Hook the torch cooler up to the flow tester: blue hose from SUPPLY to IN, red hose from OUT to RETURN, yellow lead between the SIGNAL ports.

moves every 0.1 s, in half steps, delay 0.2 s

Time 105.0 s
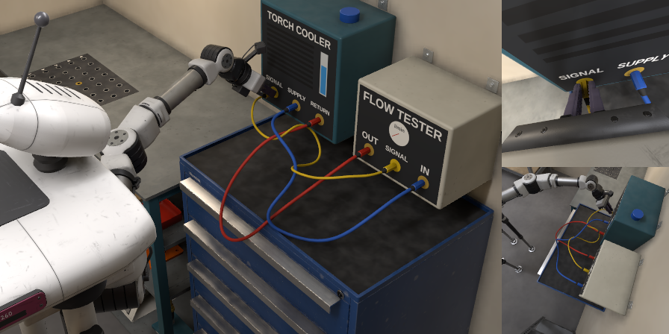C536 R508761695556568547564500423014e425738595

hold
hold
R498498498500500500518
hold
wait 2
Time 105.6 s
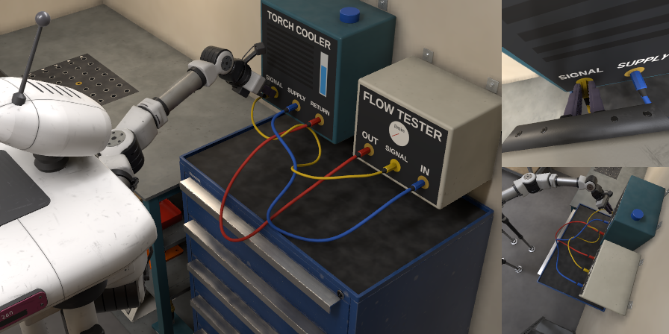C536 R508761695556568548564501423014e424739595

hold
hold
hold
hold
R492490495
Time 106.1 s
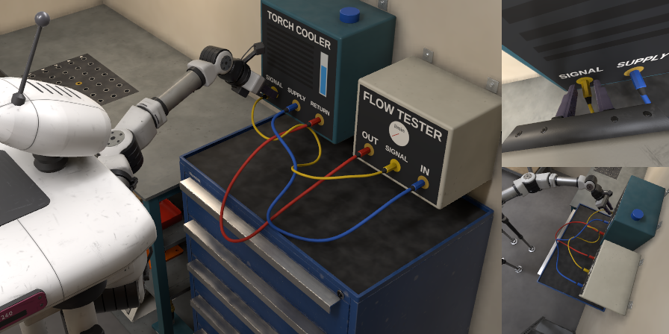C536 R508761695556568547564501423032e424738595

R485478488
R469458474
R454444461
R439438451498500500500
R432440444
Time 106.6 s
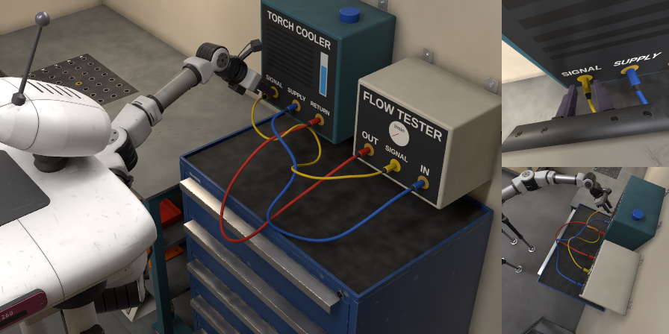C536 R504755692556568548564501423032e415735593

R432444444
R439450449
R454466461
R470480477
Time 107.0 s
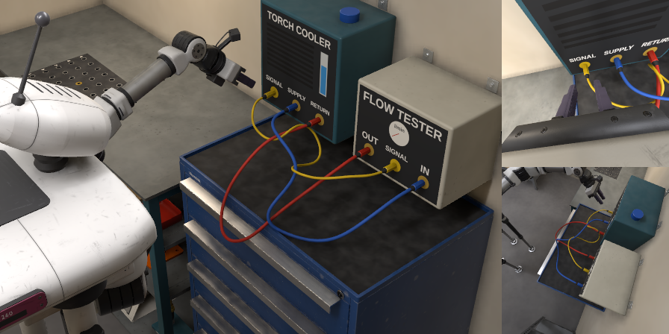C536 R490742681556568548564500424032e399729587

R487490489
hold
hold
hold
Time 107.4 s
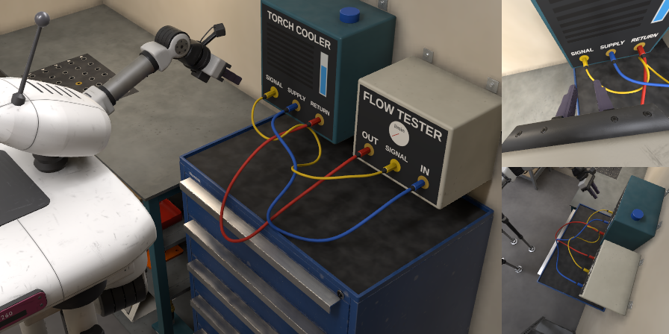C536 R485738676557568547564500423032e395728585

hold
hold
hold
hold
